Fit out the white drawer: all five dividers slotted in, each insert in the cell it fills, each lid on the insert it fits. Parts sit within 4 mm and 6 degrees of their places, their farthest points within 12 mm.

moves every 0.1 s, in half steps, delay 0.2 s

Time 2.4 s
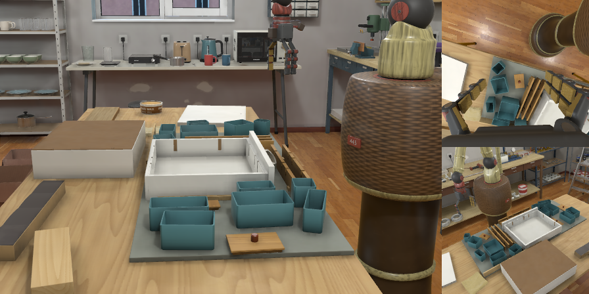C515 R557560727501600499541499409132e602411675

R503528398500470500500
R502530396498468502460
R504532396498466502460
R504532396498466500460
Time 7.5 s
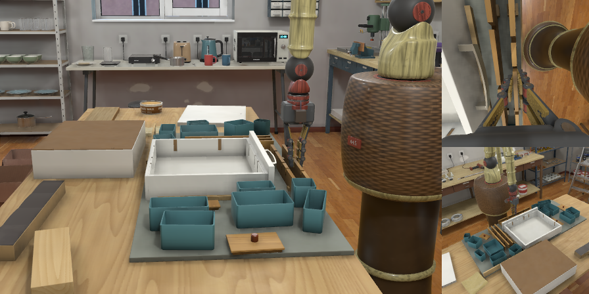C515 R557612621501600500600499506010e570439623

R502478502
R502454500
R498424500500506500500
R496406501500512500500e548420507
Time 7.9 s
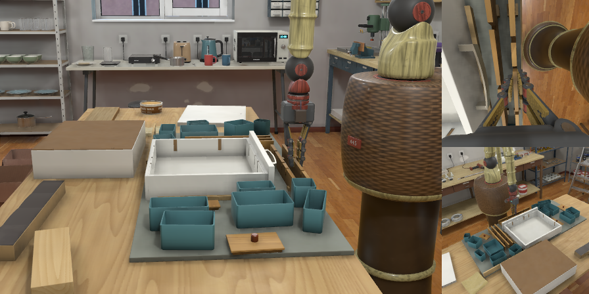C515 R557609622501600500600499506009e571434623

R488408502500524500500e562430511
R482424501500534500500
R478444501500540498500
R474460500500540498500
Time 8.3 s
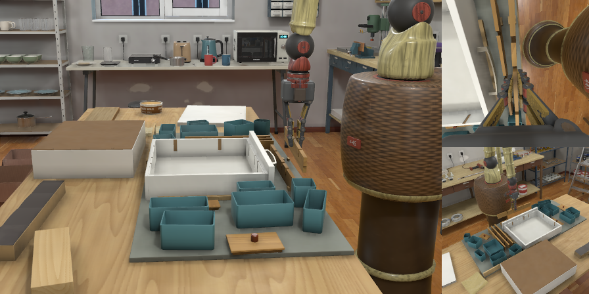C515 R555592621500600500600500494009e582420625

R474470500500540500500
R476474502500540502500
R478476501500540502500
R478480501500540500500
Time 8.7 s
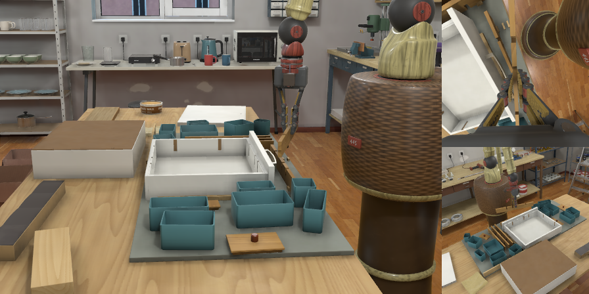C515 R550585621501600500594499465009e585416626

R478482499500540500500
R476486500500540500500
R478488501500540500500
R476490502500540502500
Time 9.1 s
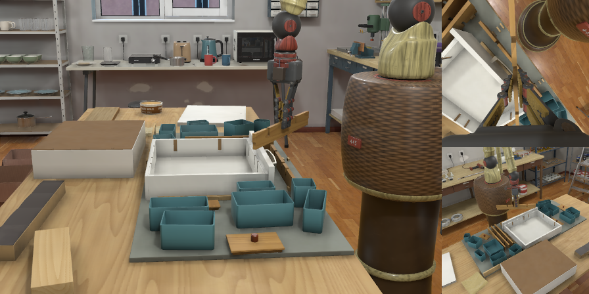C515 R545581621500600500580500440009e585415626

R478490501500540502500
R478490499500540500500
R478490499500540500500
R476492502500540502500
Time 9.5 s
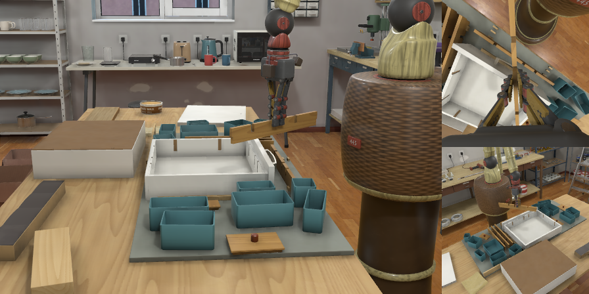C515 R540580621500600501559500419009e584415626

R478496501500540502500
R478496501500540500500
R478496499500540500500
R478496499498540500500
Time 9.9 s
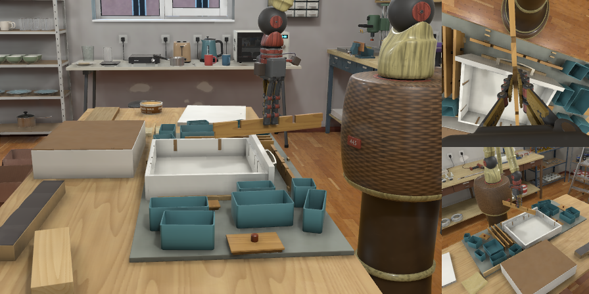C515 R534579621500600501533501405009e582416626

R478496501498540502500
R478498501500540500500
R476498502500540500500
R476500500500540500500
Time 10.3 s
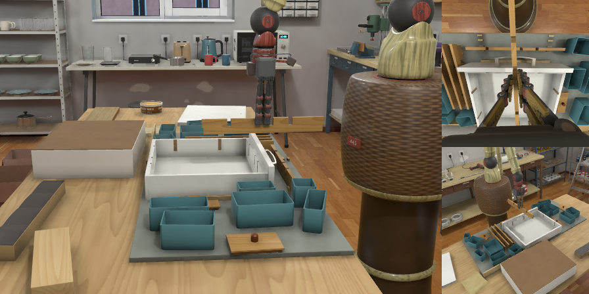C515 R530579621500600501504501400009e580418626

R478500501500540502500
R478500501500540502500
R478500499500540500500
R478502499500540500500
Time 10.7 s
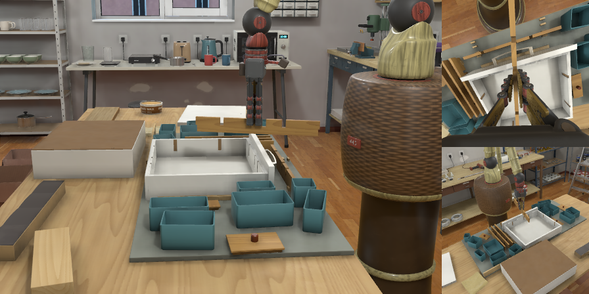C515 R524580621500600501475501403009e577419626

R478504499500540500500
R478504501500540500500
R480504501500540500500
R478504499500540500500
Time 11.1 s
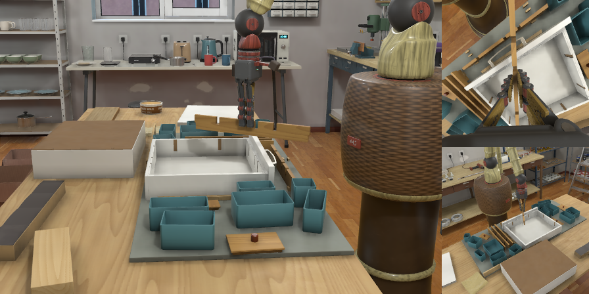C515 R519581621501600501448501415009e573422626

R478506499500540500500
R478508499500540500500
R478508499500538502500
R478506499500538502500
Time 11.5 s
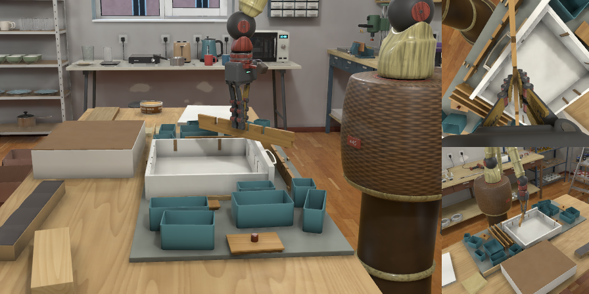C515 R514583621502600501425502434009e569425626

R478508499500540500500
R478510499498540500500
R478514501498540500500
R478514501500540500500
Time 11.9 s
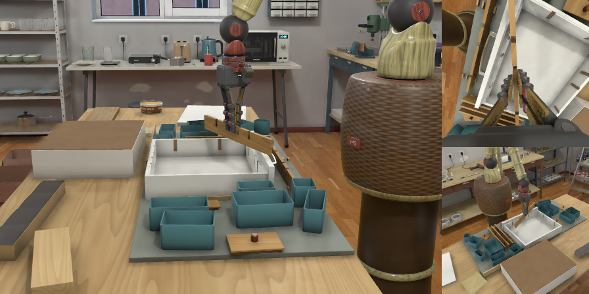C515 R509586621502600501409502458009e565429626

R480516501500536500500
R484518498500532502500
R490520500500524502500
R494518499500514500500
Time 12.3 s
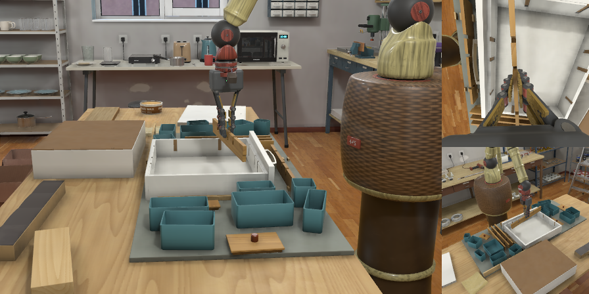C515 R504590621503600500401503484009e561433626

R498510500500506500500
hold
hold
hold
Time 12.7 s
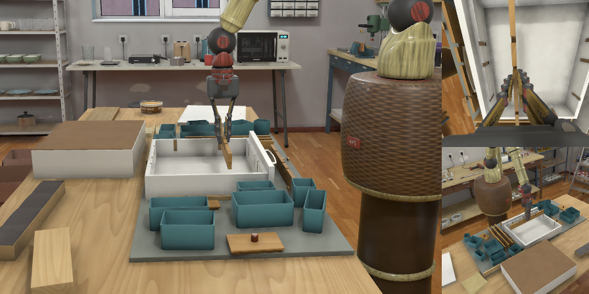C515 R502593621503600500400503493009e559435626

hold
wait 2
R504494499
hold
hold
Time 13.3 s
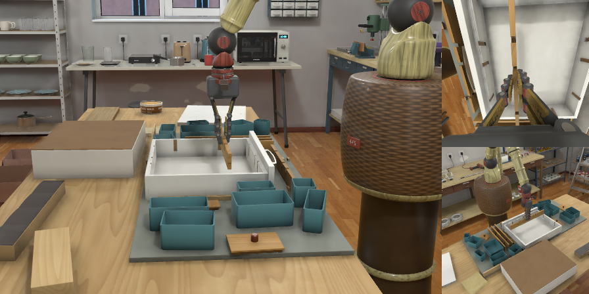C515 R502593621502600500400502493009e559435626

R502496500
hold
hold
hold
hold
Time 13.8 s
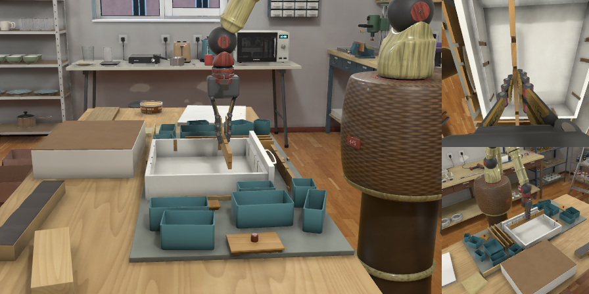C515 R503593621502600500400502493009e559435626

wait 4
R504498499500502500500
R506500501
R506502501
R502506500500500502500
R502516500
R502528500
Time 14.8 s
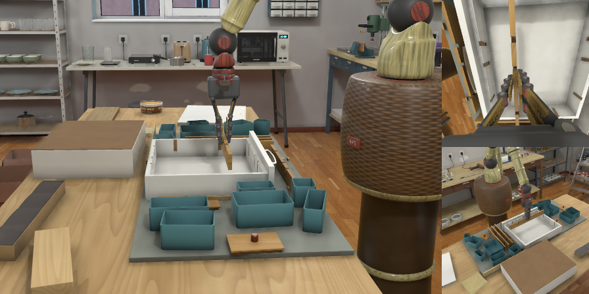C515 R503594621503600500400503494009e559436626

R502532500
R502528500
R502516500
hold
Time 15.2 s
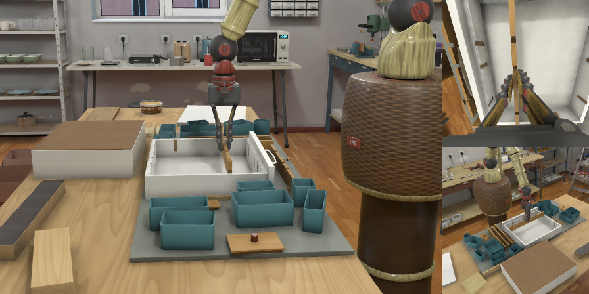C515 R503600621502600500400502494009e555440626

hold
hold
hold
hold
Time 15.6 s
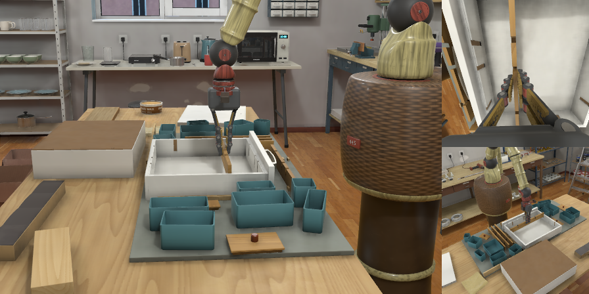C515 R503602621502600500400502494009e555441626

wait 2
R502504500502500500500
R502514500
R502518500
R502514500
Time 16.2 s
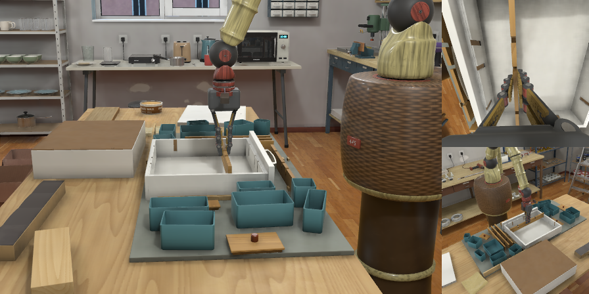C515 R503604621502600501400502494009e554442625

hold
hold
R502500500502500500500
hold
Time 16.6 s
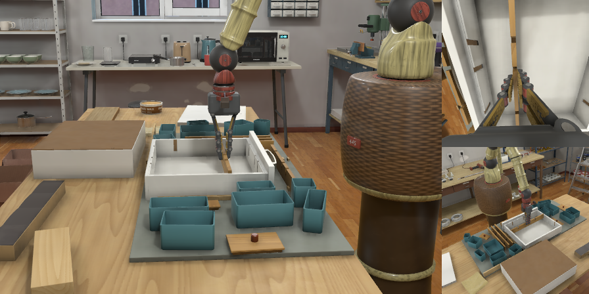C515 R503605621502600500400502494009e553444625

hold
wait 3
R502498502502500500500
hold
hold
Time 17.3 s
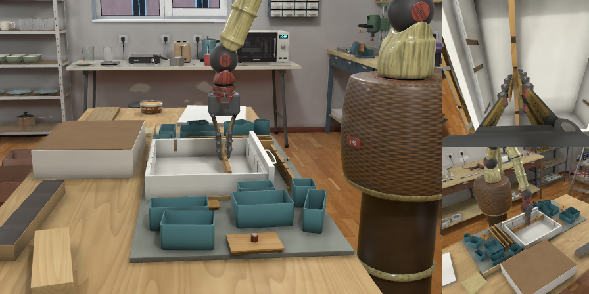C515 R503606621502600501400502494009e553444625

R502500502
hold
hold
R502498500500500500500
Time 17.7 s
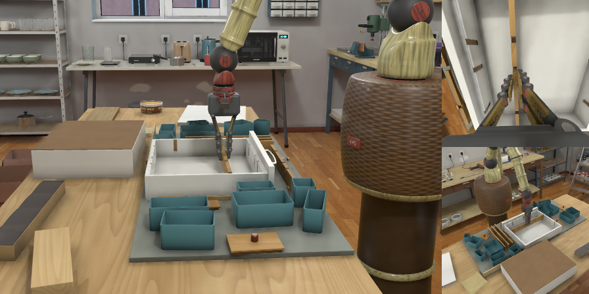C515 R503606621502600502400502494009e553444625

hold
hold
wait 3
R502506502
R502516502
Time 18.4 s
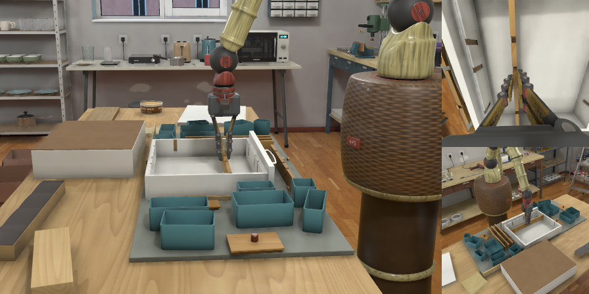C515 R503606621502600502400502494009e553444624

R502522502
R502520500
R502512502
hold
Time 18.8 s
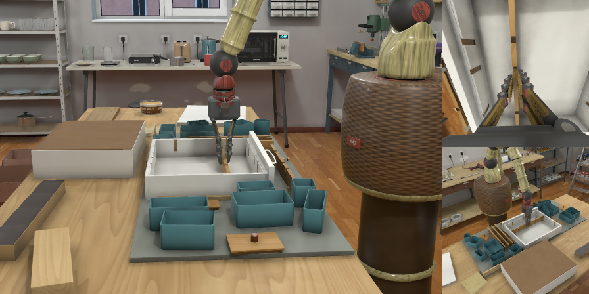C515 R503610621501600502400502494009e552447624

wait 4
R502496500
hold
hold
hold
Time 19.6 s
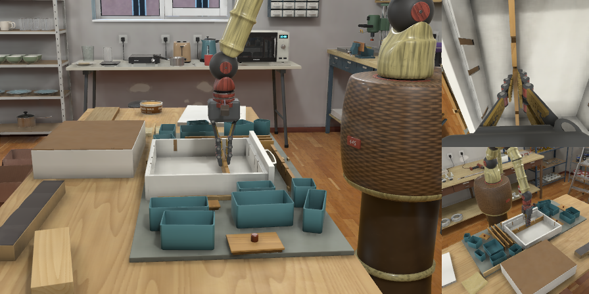C515 R503610621502600502400502494009e551447624

R502496502500500500510
R502496502500500500509
hold
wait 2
R502498500
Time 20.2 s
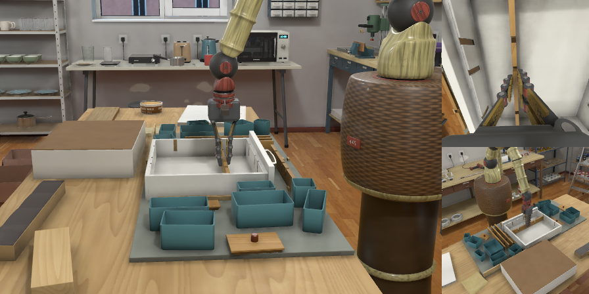C515 R503610621502600502400502494017e551447625

R502492500
R502476500
R502462500500496500500
R504462499500482500500
